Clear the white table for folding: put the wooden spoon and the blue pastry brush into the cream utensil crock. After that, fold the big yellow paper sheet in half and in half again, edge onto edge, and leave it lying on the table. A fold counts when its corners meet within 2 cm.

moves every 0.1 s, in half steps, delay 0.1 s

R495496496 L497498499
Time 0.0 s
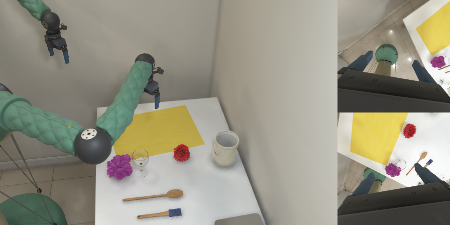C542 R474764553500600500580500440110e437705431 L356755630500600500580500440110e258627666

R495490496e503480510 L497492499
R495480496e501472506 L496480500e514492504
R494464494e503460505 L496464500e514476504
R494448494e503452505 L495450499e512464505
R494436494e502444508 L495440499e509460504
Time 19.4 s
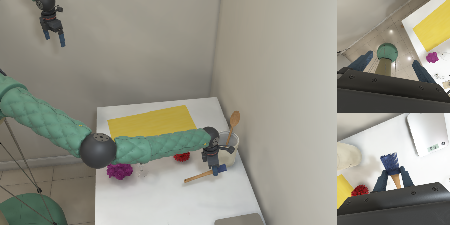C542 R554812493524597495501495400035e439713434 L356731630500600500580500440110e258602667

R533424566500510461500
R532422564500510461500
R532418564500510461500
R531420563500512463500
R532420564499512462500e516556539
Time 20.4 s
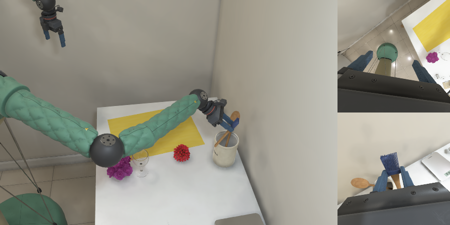C542 R574777529577561484481499402035e443725444 L356731630500600500580500440110e258602667

R540502585495502468500
R531512570495502475500
R521510548496500481500
R509506523
hold
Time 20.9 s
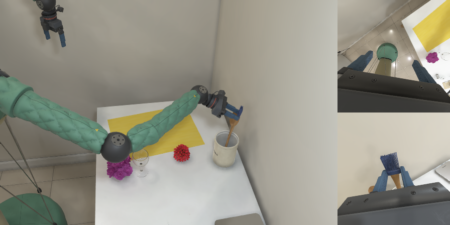C542 R584778547589542481479500402035e447743464 L356731630500600500580500440110e258602666

hold
hold
R497496499
hold
R498510501499500498500
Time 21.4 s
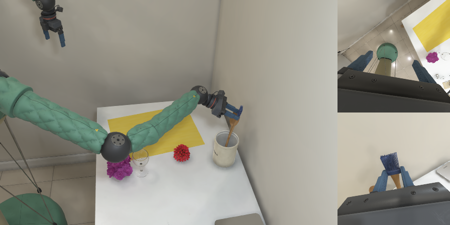C542 R584779547589542481479500402035e447744465 L356731630500600500580500440110e258602666

R499532498500500496500
R498558497499500494500e497534532
R498578497499500494500e493542536
R496588498499500494500e492550542
R496592500499500494500e488558548
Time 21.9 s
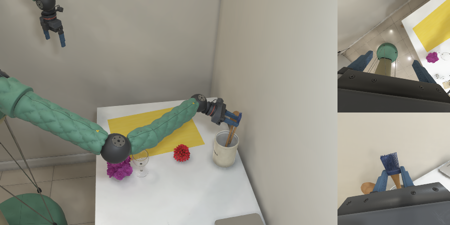C542 R584792547590539481479500402035e446748468 L356730630500600500580500440110e258602666

R493584500499500494500e490552547
R489582502e489546545
R488570500500500500500
R488556500
R490538499
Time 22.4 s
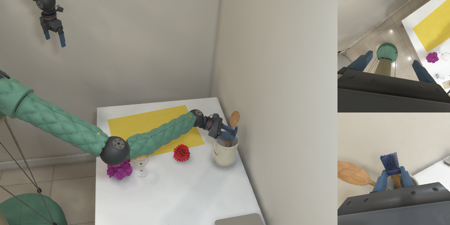C542 R583814547591536480479500402035e443759474 L356731630500600500580500440110e258601666

R491532501
R495520499500500500512
hold
hold
hold
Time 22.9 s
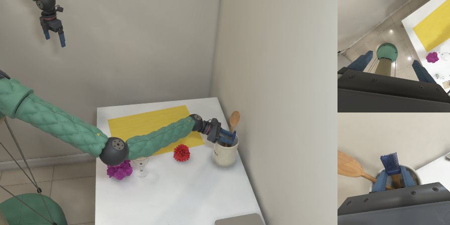C542 R582821547591536480479500402047e441763476 L356731630500600500580500440110e258601666

hold
hold
R497496499
hold
hold
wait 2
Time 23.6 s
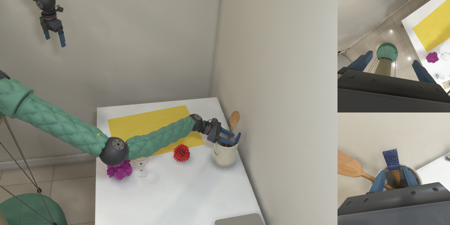C542 R582821547591536480479500402047e441763476 L356731630500600500580500440110e258601666

hold
R495494499
hold
R496494498
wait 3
R476480502
R456462507
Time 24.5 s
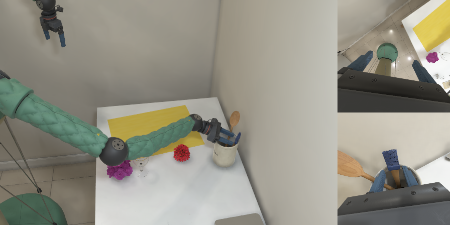C542 R582821547591536480479500402047e441763476 L356731630500600500580500440110e258601666

R433440511
R421432515498498501540e503470457
R419442524492488507540
R423458530486478512540
R434478533484472516540
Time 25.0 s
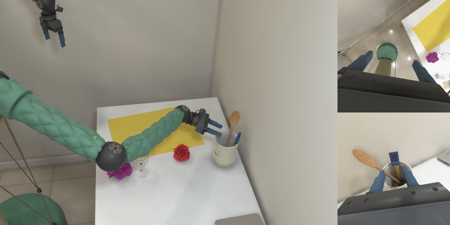C542 R565808552591538484485496401059e441755463 L356730630500600500580500440110e258602666

R447494533482468517538
R453502531480468518500
R454502529482468517500
R452500530482468517500
R451500528482468517500
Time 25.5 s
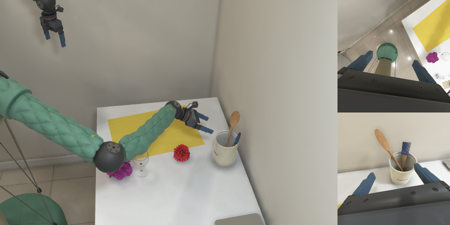C542 R552808560586550502513480403108e442746454 L356731630500600500580500440110e258602666

R451498531482468517500
R451500528482468517500e508478502
R451502528482468517500
R452500530480468518500
R450504529480468518500
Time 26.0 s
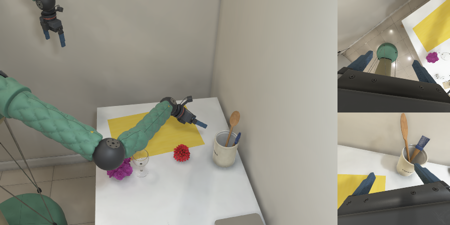C542 R539809569574566516546469417108e443736451 L356731630500600500580500440110e258602667

R450500529482468517500
R449502527482468517500
R449500527482468517500
R449500524482468517500
R449500524482470517500
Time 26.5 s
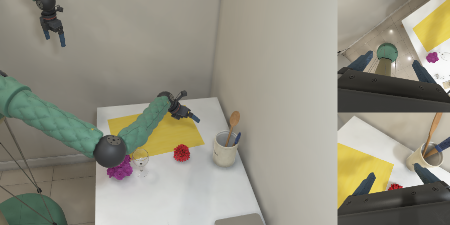C542 R528811575559578523570466437108e444734451 L356731630500600500580500440110e258602666

R449500524482470517500
R448504525480468518500
R447506528480468518500
R444514527482468517500
R443522528482468517500
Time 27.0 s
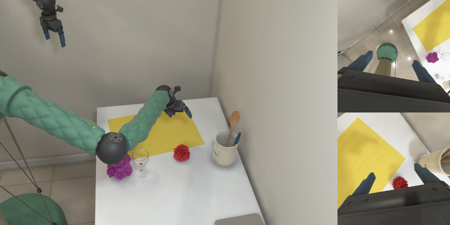C542 R514813583537590522590471468108e446735456 L356731630500600500580500440110e258602666

R440532528481468515500
R436544532482468517500
R435552531482470517500
R428566535480470518500e505548564
R428570535481470515500
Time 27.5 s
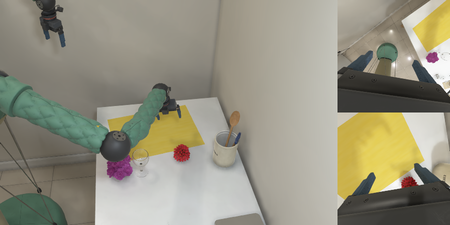C542 R500824590519597516598481496108e447741463 L356731630500600500580500440110e258602666

R424578537481468515500
R425582534481468515500
R431584533484472516500
R443580526486478512500
R463568516491486508500
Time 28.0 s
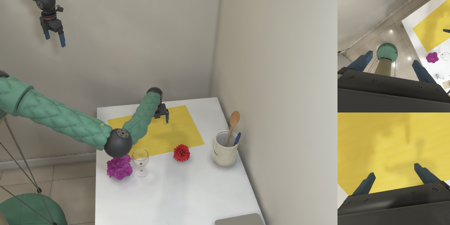C542 R482846599502600504597497524108e447753479 L356731630500600500580500440110e258602666

R481554507
R497528499
hold
hold
R497494499
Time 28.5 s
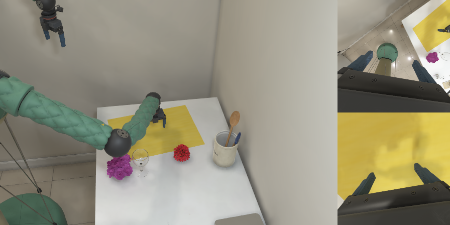C542 R479856601500600500596500528108e445760485 L356731630500600500580500440110e258602666

R497498499
R499514498
R499528498
R499532498
R499526498
R497514499
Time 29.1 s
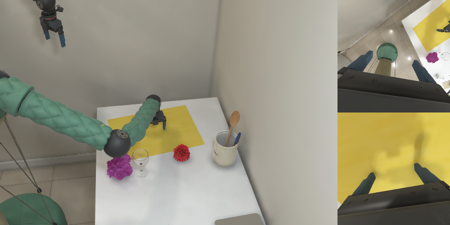C542 R479860601500600500596500528108e444762486 L356731630500600500580500440110e259602666

hold
hold
hold
hold
R497506499500498500490
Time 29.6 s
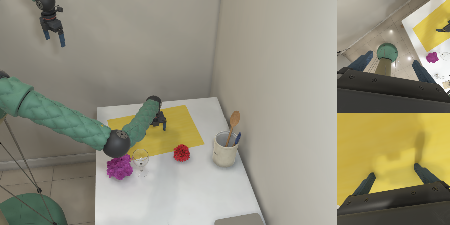C542 R479862601500600500596500528108e444763486 L356731630500600500580500440110e259602666

R497506499500498500490
R496506500500500500490
R497506499500500500490
hold
R496506498
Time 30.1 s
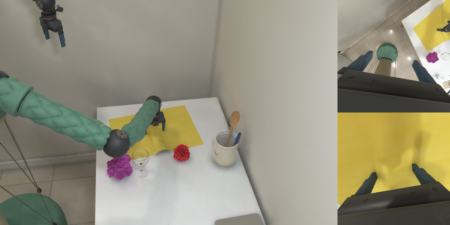C542 R479862601500600500596500528091e444763487 L356731630500600500580500440110e259602666

R496506498500500500490
R496506498500500500490
R496506498500500500490
R496506498500500500490
R496506498500500500490
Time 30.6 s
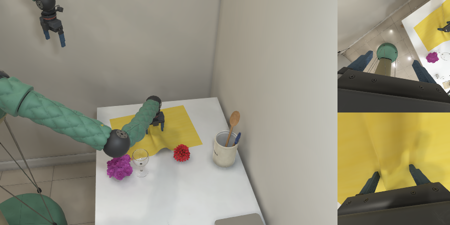C542 R479862601500600500596500528082e444763487 L356731630500600500580500440110e259602666

R496506498500500500490
R496506498500500500490
R496506498500500500490
R496506498500500500490
R496506498500500500490
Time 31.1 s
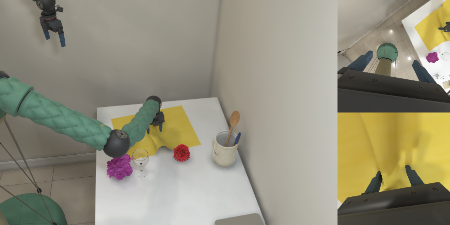C542 R479862601500600501596500528060e444763487 L356731630500600500580500440110e259602666

R496506498500500500490
R496506498500500500490
hold
hold
R496500498
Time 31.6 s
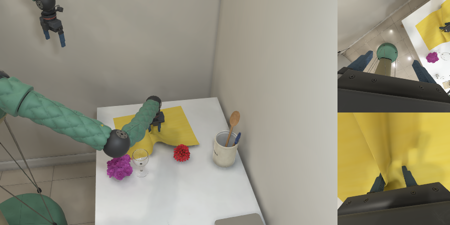C542 R479862601500600501596500528045e444763486 L356731630500600500580500440110e259602666

R496488498
R496480498
R497476499
R497482499
R497488499
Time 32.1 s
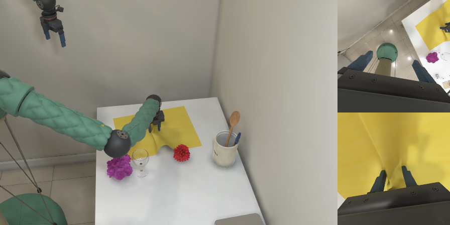C542 R479859601500600501596500528044e444761485 L356731630500600500580500440110e258602666

hold
R497496499500500500490
R498498501500500500460
R498498501499500498464
R497496499e502500515
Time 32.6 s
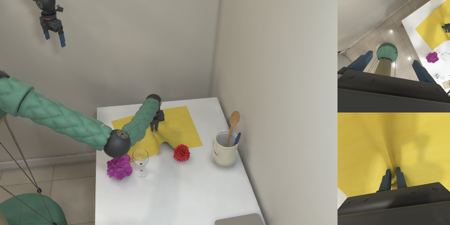C542 R479858601500600500596500528001e444761485 L356731630500600500580500440110e258602666

hold
hold
hold
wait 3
R498498501
hold
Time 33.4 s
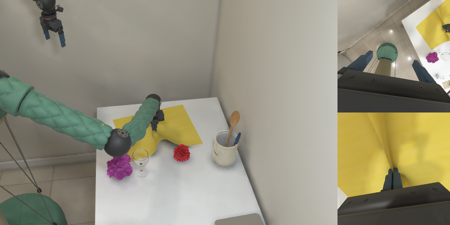C542 R479858600500600500596500528001e445760485 L356731630500600500580500440110e259602666

hold
R499498498
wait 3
R497496499500500500540
R497496499500500500540
R497496499500500500540
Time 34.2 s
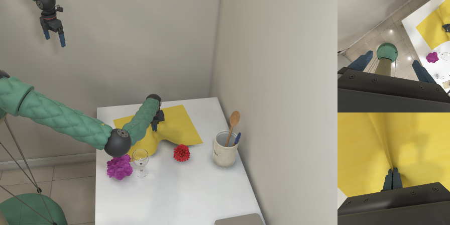C542 R479859601500600500596500528001e445760486 L356731630500600500580500440110e259602666

R497496499500500500540
R497496499500500500540
R497496499500500500540
R497496499502500499540
R497496499502500499526
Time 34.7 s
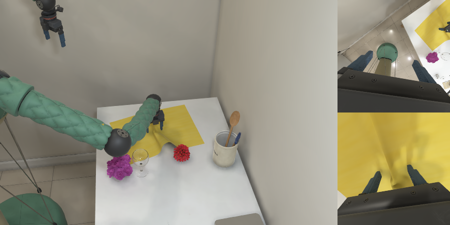C542 R479859601500600500596500528082e445760486 L356731630500600500580500440110e259602666

R497496499500500500500
hold
R498494501
R497490499
R497484499
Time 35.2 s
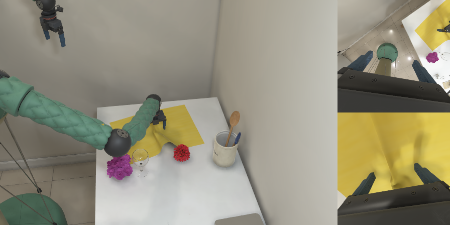C542 R479859601500600500596500528108e445760485 L356731630500600500580500440110e259602666

R497478499
R497474499
R497478499
R499484498
R498490501
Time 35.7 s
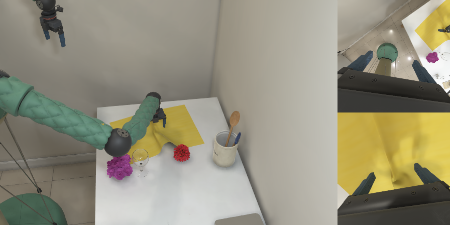C542 R479854601500600501596500528108e445759484 L356731630500600500580500440110e258602666

hold
hold
R499496498
hold
R497496499500500500466
R501498502500498500500
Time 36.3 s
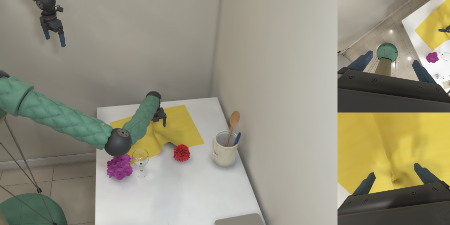C542 R479854601500600500596500528108e445758484 L356731630500600500580500440110e258602666

R508500507500492500500
R513502511500490500500
R512504514500488500500
R510512510
R503524505501496497500
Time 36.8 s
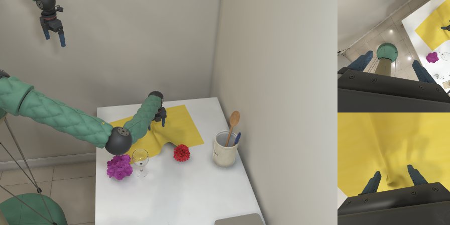C542 R482855603499600500594501535074e445759487 L356731630500600500580500440110e259602666

R497532499
R496530498
R497518499
R497506499500500500512
hold
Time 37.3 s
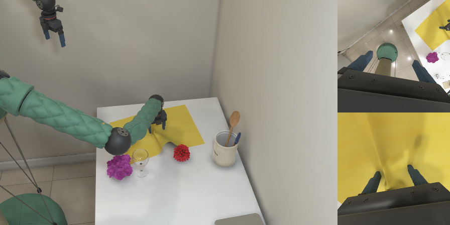C542 R483862603500600501593500536074e444762490 L356730630500600500580500440110e259602666

hold
hold
R497504499500500500512
hold
R496504500500500500511
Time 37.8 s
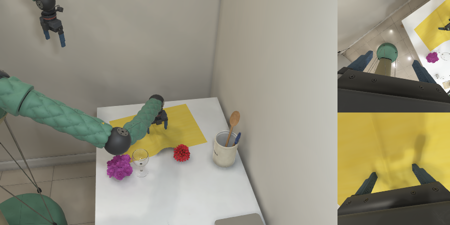C542 R483862603500600500593500536097e444763490 L356731630500600500580500440110e259602666

hold
R496504498
hold
hold
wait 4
R495496499
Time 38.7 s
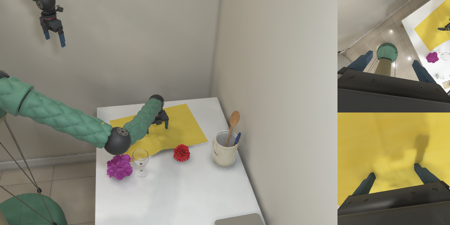C542 R483862603500600500593500536107e444763490 L356731630500600500580500440110e259602666

R497490499
R502486499500504500500
R503486498502506499500
R503494498
R502500499
